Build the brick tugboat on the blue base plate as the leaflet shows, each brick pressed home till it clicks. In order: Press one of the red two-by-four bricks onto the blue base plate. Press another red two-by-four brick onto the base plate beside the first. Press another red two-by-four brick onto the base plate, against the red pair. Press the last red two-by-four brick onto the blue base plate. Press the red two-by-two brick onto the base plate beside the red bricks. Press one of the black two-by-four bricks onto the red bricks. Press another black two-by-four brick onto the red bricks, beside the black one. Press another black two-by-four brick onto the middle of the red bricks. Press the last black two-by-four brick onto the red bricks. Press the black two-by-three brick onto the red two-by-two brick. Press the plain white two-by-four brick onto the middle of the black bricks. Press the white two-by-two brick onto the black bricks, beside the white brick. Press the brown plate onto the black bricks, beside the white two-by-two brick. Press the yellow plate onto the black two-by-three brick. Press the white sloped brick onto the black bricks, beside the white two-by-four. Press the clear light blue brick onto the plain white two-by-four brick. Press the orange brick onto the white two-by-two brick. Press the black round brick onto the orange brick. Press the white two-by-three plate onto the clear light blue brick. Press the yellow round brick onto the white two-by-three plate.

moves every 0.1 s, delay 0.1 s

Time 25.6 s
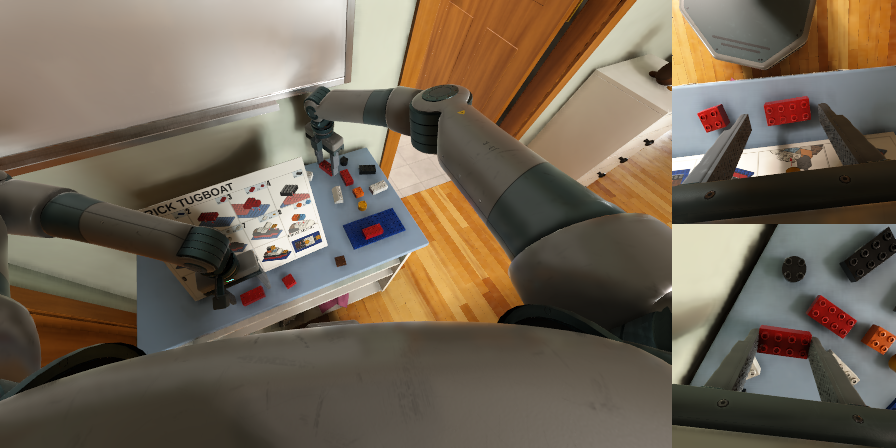C561 R495667400504600506579501439063e556569347 L440669291503600494409500457088e360570301 E495561

R533495448498470500500
R533498447498470500500
R533498447499469500500
R533499447499469500500
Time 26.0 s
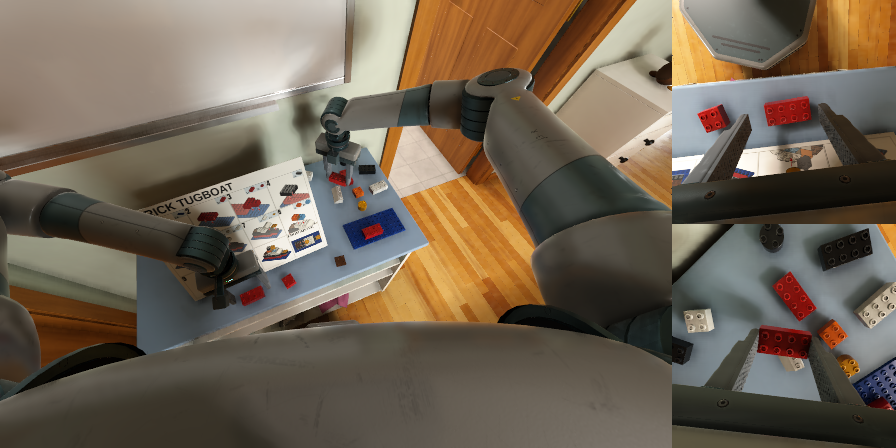C561 R506665383502600507596500470063e577565346 L440669291503600494409500457088e360570301 E495561

R533499447499469500500e545492491
R533500448499469500500e542491490
R533500448499470500500e539492489
R531501451500471500500e537494488
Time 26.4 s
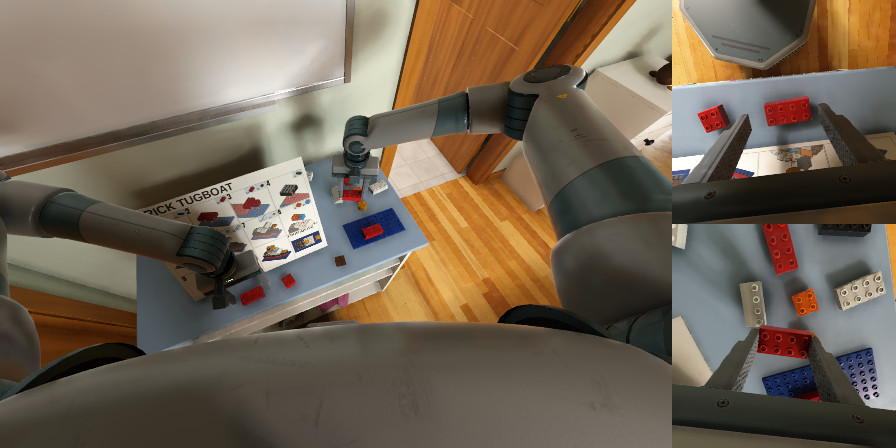C561 R516665367499600507600501503063e593562343 L440669291503600494409500457088e360570301 E495561

R528502455500474500500e530496489
R523505464500479499500
R516508473500485499500
R509507484500491500500
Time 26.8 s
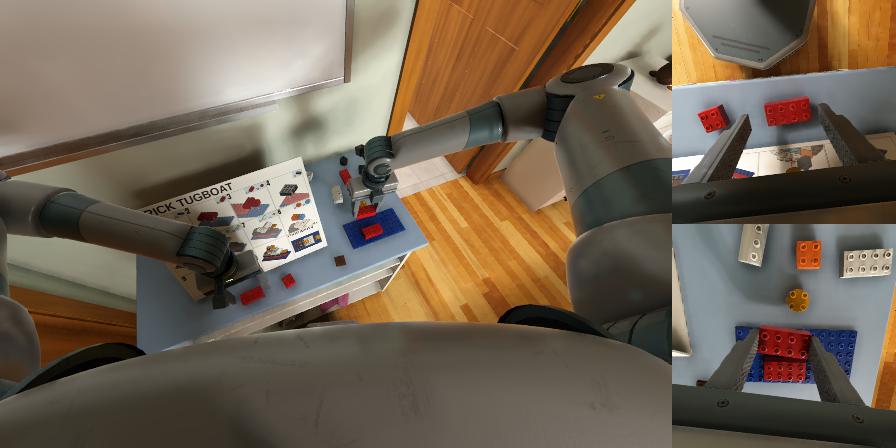C561 R525667352498600507594500533063e602561340 L439669291503600494409500457088e359570301 E495561

hold
R502501497
hold
hold
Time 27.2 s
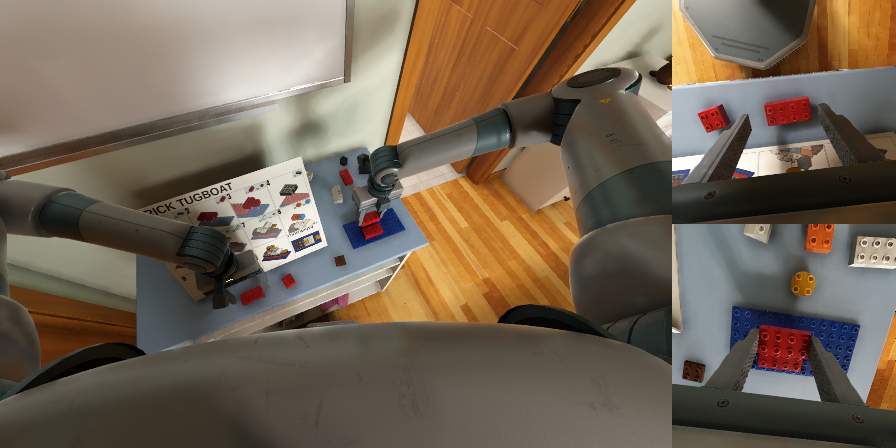C561 R526668350497600507593500537063e603561339 L440669291503600494409500457088e359570301 E495561

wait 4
R500500500
hold
hold
R500499499
hold
R500500499
R500504498
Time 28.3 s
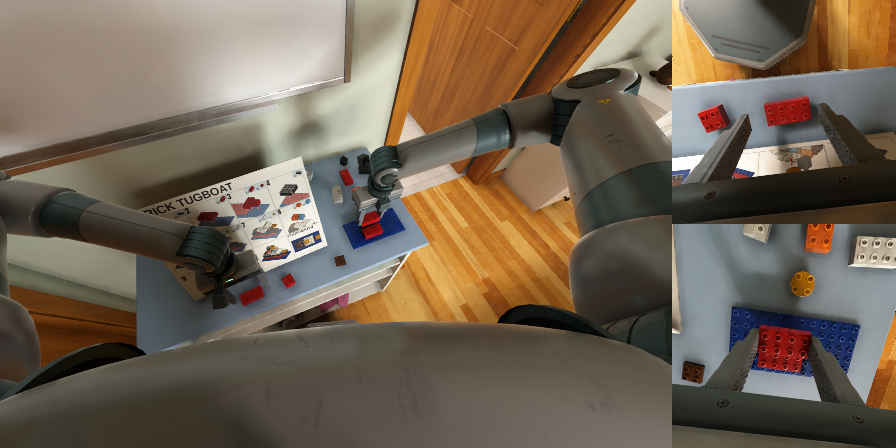C561 R526668350497600507593500537063e603562339 L440669291503600494409500457088e359570301 E495561

R501509498
R501511498
R501511498
R501509498
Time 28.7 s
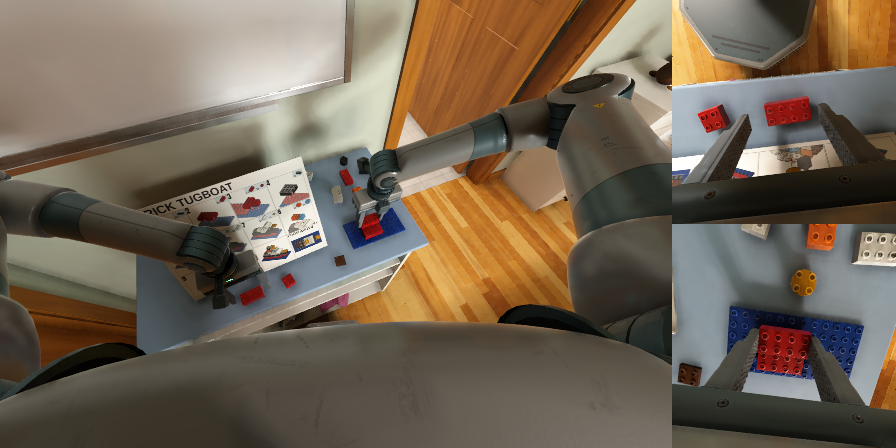C561 R526672350497600507593500537063e603564339 L440669291503600494409500457088e359570301 E495561

R501508498
R501506498
R500505499
R500506499
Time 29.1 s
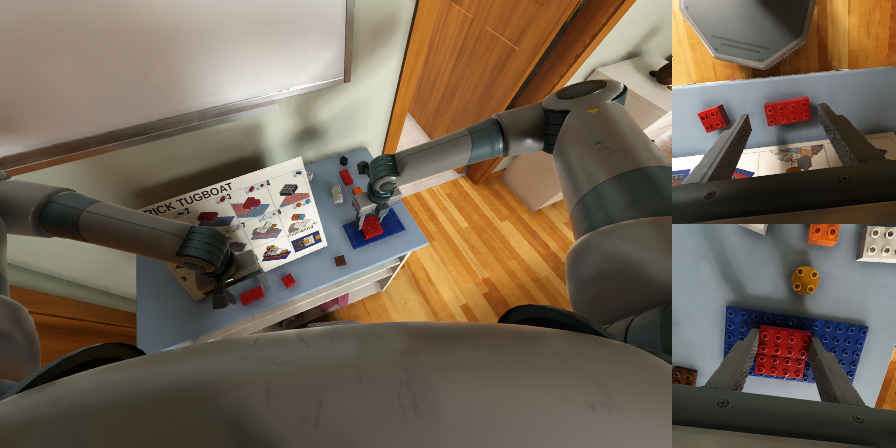C561 R526675349497600507593500537063e603566338 L440669291503600494409500457088e359570301 E495561

R500508499
R500512499
R500515499
hold
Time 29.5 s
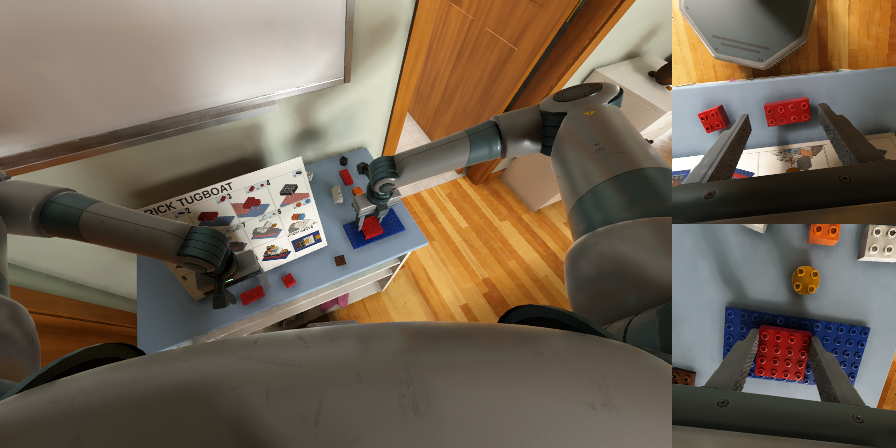C561 R526676350497600507593500537063e602567339 L440669292503600494409500457088e359570302 E495561

hold
R501506499 L499506500499499500500
R501501499 L497512499
R501500499e498498501 L497517498500498500500
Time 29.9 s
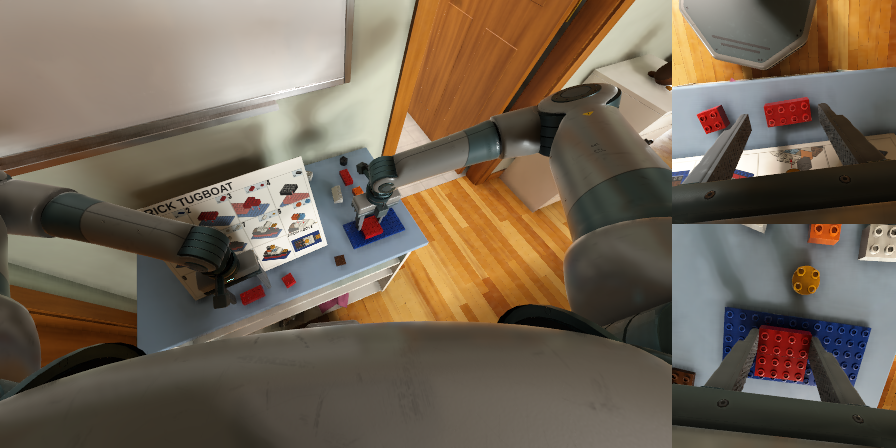C561 R526676350497600507593500537063e602567339 L439671291503600493410500457088e359571301 E495561

R500500499500500500515 L498517498
R500500498 L500514498
L500511499
hold
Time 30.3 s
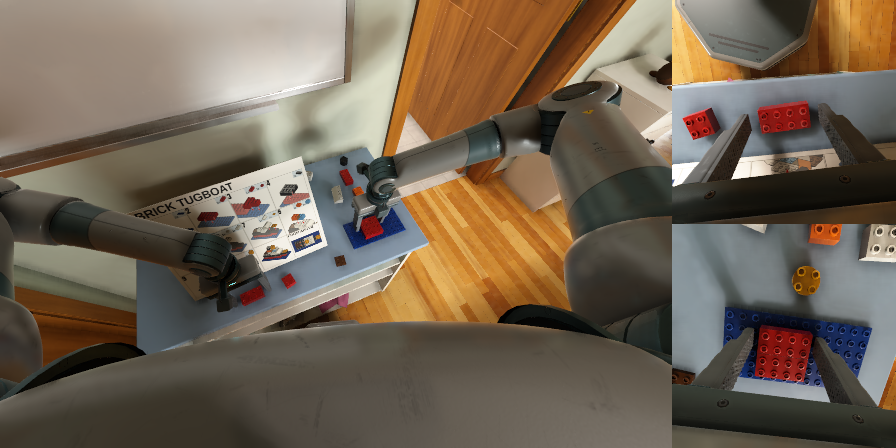C561 R526676349497600507593500537078e602566339 L439677291503600494410500456088e360574300 E495561

hold
hold
L500500499500500501460
L500500499500500501460
L501499499500500500460
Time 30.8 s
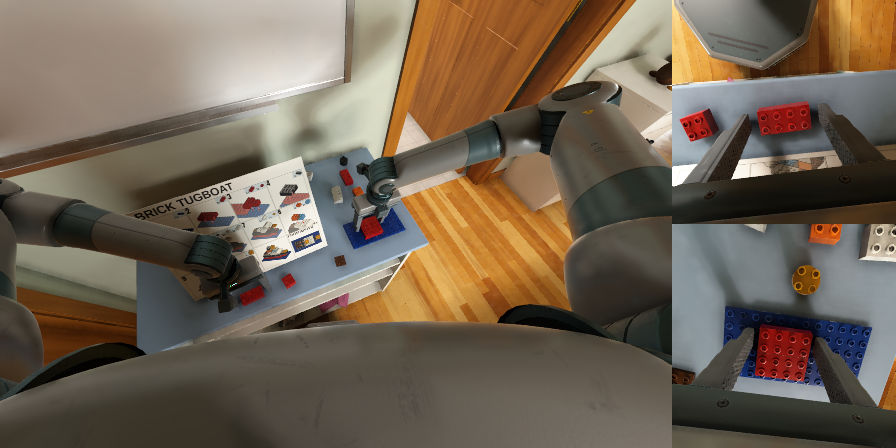C561 R526676349497600507593500537078e602566339 L438677291503600494410500456062e360575300 E495561

L501499499500500500460
L500499499500500500490
L500499499500500500490
L500499499500500500490
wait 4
R501490499 L502491501500499500500
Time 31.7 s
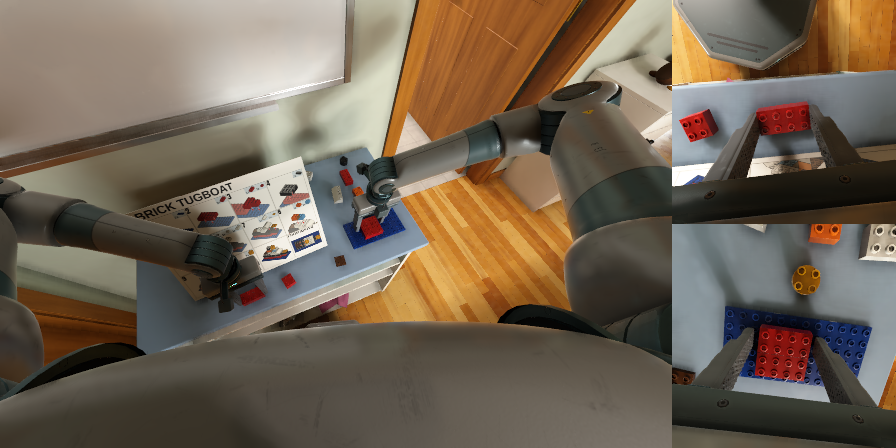C561 R526676349497600507593500537078e602566339 L438677291503600493410500456062e360575300 E495561

R500480500500499500500 L506483503500497500500
R497475508500493500500 L516477509501491500500
R494477517500485499511 L527477516501486501500
R491484527500476498500 L537479524501480501500
